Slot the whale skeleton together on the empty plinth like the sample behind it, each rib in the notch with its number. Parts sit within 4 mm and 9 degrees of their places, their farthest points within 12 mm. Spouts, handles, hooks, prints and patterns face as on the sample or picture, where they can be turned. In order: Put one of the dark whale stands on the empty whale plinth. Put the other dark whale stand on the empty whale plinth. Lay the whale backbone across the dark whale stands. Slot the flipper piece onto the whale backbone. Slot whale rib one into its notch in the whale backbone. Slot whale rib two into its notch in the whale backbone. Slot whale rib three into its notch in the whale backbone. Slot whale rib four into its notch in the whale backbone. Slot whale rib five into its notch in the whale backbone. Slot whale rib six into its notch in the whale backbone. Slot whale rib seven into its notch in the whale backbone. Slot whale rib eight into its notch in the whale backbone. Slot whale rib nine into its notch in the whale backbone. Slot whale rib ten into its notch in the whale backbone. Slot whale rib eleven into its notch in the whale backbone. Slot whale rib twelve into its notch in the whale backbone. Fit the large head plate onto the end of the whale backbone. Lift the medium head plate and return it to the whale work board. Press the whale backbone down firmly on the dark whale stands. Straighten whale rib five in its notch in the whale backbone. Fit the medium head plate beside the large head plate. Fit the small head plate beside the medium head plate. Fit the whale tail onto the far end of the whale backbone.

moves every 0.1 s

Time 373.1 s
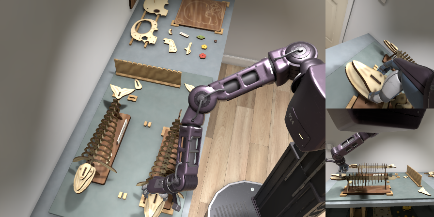C554 R489782353500600498404501529053t512507604i520571606m505573605r491535547l482535543e527700402

R500504498507499499500
R500505498
R501506499
R501506499501500500500
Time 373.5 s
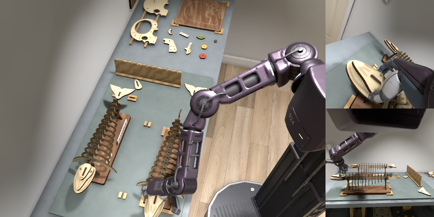C554 R489783353501600504404500528053t512507604i520571606m505573605r491535547l482535543e529701398

R501506499
hold
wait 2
R501502500t501510500i499493500m500496500r500501500
R501501500t500501500i500500501m500499500r500500499
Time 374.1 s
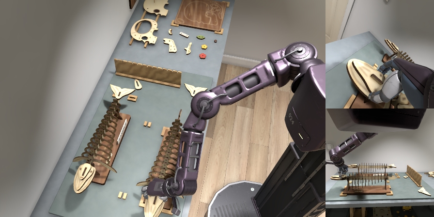C554 R489784353501600504404500528054t512506604i520572606m505573605r491535547l482535543e529702398

Rt500498500i500502500m500502500r500499500
R501500500t500496500i500504500m500504500r500499500
Rt500493500i500507499m500507500r500500501l500500501
Rt501493500i500507499r500500503l500498504
Rt501494500i500504500m500502500r500499506l500499503
